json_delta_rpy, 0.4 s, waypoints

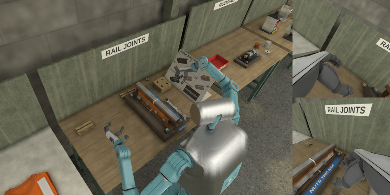R 558 -269 259, -21 56 -80, 97 19 -12, 23, tips 15 20 124, 15 74 125, 6 43 74. L 551 309 180, 59 -77 -26, -79 -61 -1, 71, tips 15 -4 125, 23 -89 125, 7 -90 126. Base. Camera -114 736 1329, 48 -48 -74, -64 -76 8

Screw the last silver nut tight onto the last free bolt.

{"right": {"position": {"x": 13.7, "y": -11.6, "z": 0.0}, "rotation": {"roll": -4.5, "pitch": -2.4, "yaw": 2.7}, "grip": 0.25, "thumb": {"thumb_x": 0.9, "thumb_y": 0.0, "thumb_z": 0.0}, "index": {"index_x": -0.5, "index_y": 0.0, "index_z": 0.0}, "middle": {"middle_x": 0.0, "middle_y": 0.1, "middle_z": -0.7}}, "left": {"position": {"x": -3.4, "y": 23.8, "z": 2.0}, "rotation": {"roll": 0.0, "pitch": 0.2, "yaw": 2.8}, "thumb": {"thumb_x": -0.2, "thumb_y": 0.1, "thumb_z": 0.0}, "middle": {"middle_x": 0.0, "middle_y": -0.2, "middle_z": 0.0}}, "base": {"forward": 0.2, "left": 0.6, "turn_left": 0.0}}
